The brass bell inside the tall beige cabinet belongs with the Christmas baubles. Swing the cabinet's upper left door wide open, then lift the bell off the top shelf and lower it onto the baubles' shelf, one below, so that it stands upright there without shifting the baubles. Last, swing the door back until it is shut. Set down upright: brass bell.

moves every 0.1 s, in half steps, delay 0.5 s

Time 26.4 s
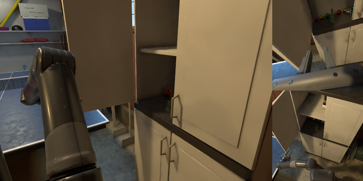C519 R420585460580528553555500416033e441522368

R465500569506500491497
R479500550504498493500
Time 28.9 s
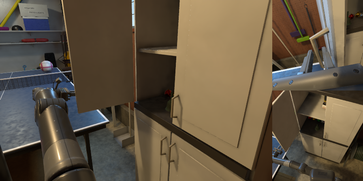C519 R413588497583515553554500416027e422567384

hold
hold
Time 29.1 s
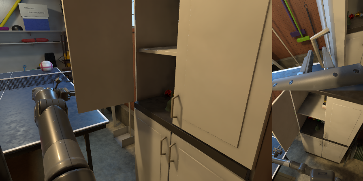C519 R413588497584515553553500416027e422567384

R500500497
R506500486499504501500
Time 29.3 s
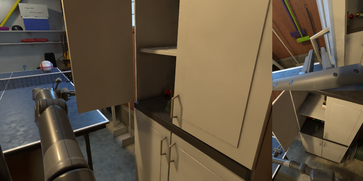C519 R413588497584515553553500416017e422567384

R513500470499508504500e517464500
R522500449496514507500
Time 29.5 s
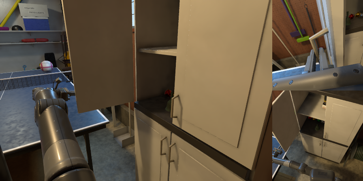C519 R413588497583515553554500416012e422567384

R532502433496520510500
R546502419496524513500
R556502409494526514500
